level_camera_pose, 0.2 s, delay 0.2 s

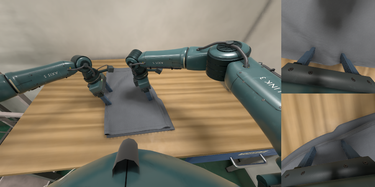R 43 437 431, 31 95 3, 12 -1 -99, 80. L -161 438 402, 33 94 4, 12 -1 -99, 80. Base. Head -5 46. Camera 1277, 0 72 69, 100 0 0
R511609358531595503512499401080 L460609351533594504512499401080 B500500500 E500500

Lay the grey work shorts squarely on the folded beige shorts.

R511610358531595503512499401072 L460610351534594503512499401070
